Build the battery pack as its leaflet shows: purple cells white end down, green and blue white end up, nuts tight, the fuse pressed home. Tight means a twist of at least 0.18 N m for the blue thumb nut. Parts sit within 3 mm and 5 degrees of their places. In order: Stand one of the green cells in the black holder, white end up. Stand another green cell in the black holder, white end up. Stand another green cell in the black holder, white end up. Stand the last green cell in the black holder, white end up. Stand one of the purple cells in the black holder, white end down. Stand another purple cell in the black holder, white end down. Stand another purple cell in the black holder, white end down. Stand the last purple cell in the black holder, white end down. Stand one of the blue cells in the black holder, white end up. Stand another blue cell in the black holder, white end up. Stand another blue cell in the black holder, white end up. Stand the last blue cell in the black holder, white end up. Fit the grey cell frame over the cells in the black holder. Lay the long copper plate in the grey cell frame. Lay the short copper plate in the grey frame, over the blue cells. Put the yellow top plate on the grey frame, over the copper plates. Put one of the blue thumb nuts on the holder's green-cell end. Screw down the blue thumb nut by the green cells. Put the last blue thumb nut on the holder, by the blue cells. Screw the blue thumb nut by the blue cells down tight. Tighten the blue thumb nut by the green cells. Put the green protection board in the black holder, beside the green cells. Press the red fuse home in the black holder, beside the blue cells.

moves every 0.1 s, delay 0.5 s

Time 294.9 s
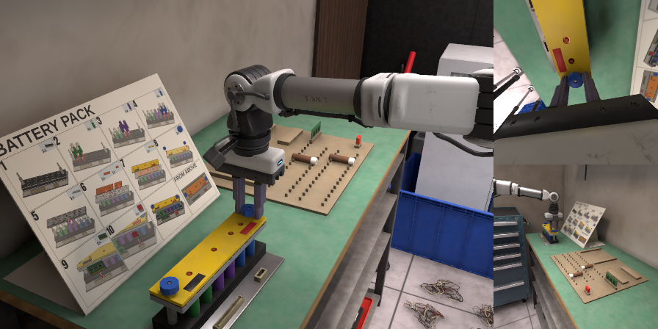C527 R501619433501600500418501558026e573549380

R498501500500557501500
R498501500499557501500
R498501500499557501500
R498501500500557501500
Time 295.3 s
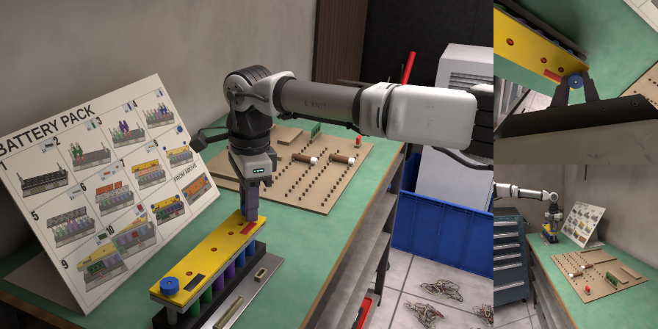C527 R501619433501600500485500599025e573553379

R498501500500557501500
R498501500499557501500
R499501500499557501500
R499501500500557501500
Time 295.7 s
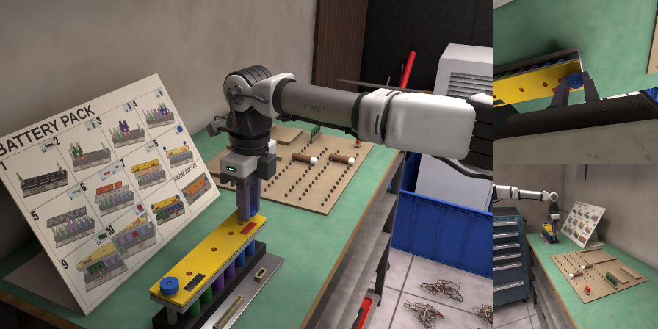C527 R501619433501600500560500580025e573556378

R499501500500557501500
R499501500500556501500e500508499
R499501500499556501500
R499501500500556501500
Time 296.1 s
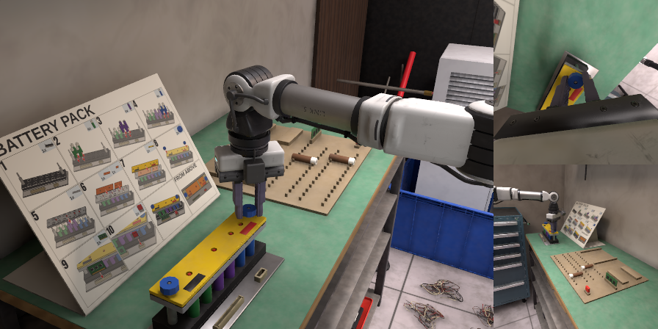C527 R501619433501600500599499512025e572558378

R499501500500556501500
R499501500500556501500
R499501500500555501500
R499501500500547501500
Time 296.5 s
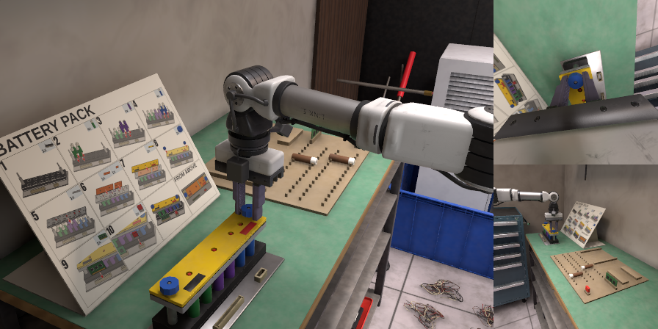C527 R501619433501600500578500437025e572560378

R499501500500535501500
R499501500500520501500
hold
R499501500500501501490
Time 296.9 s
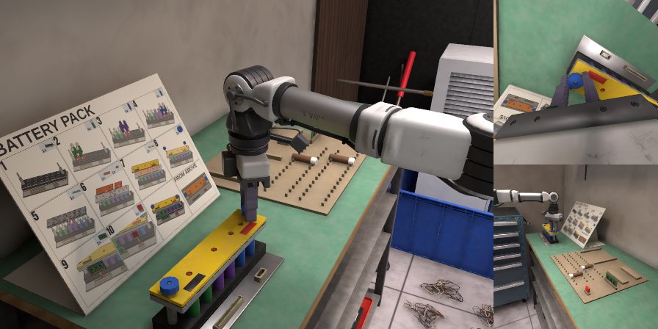C527 R501619433500600500509500400025e572562378

hold
hold
hold
hold
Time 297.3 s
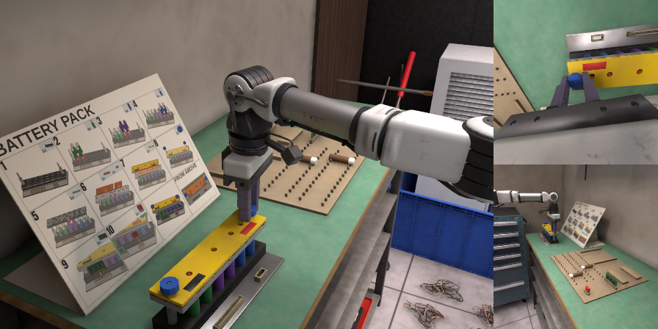C527 R501619433500600500458500409025e572563378

hold
hold
R500500500500500500500
hold
hold
hold
R500500500500500500511
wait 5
R500500500500495500500
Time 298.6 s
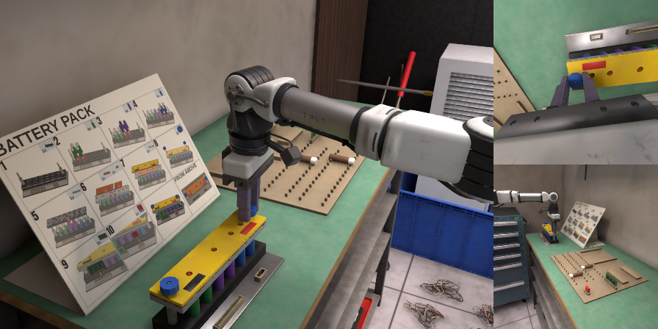C527 R501619433500600500457500410025e572563377

R499501500500483500500
R499501500500470500500
R499500500500457500500
R500500500501448500500
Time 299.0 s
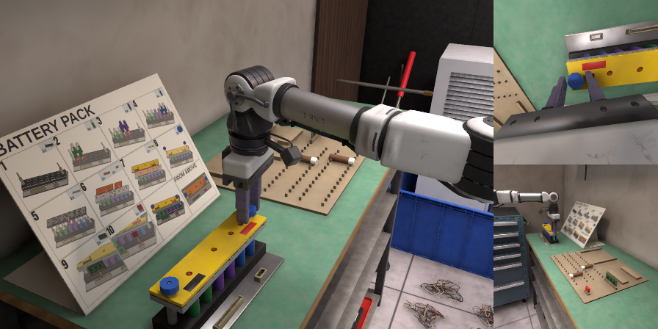C527 R501619433500600500457500410036e572563377

R500500501501444500500
R500500500501444500500
R500500500500444500500
R500500500500444500500
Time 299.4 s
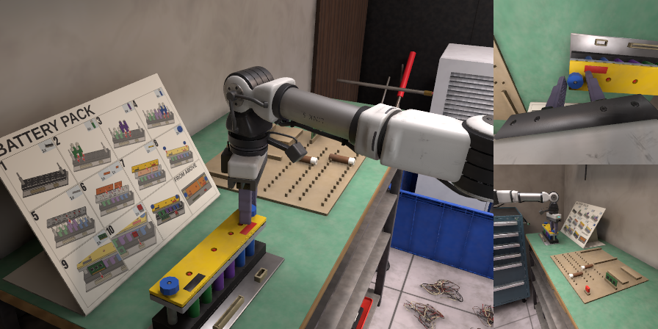C527 R500619433500600500485500401036e572563378

R500500501501444500500
R500500500501444500500
R500500499501443500500
R500500500500443500500
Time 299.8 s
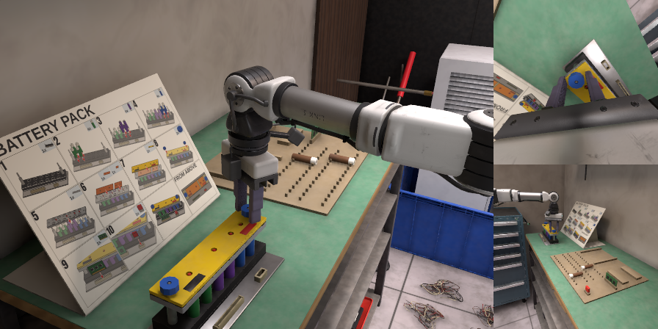C527 R500619433500600500560500420036e572561378

R500500500500444500500e500496501
R500500501501444500500
R500500500501444500500
R500500500501444500500
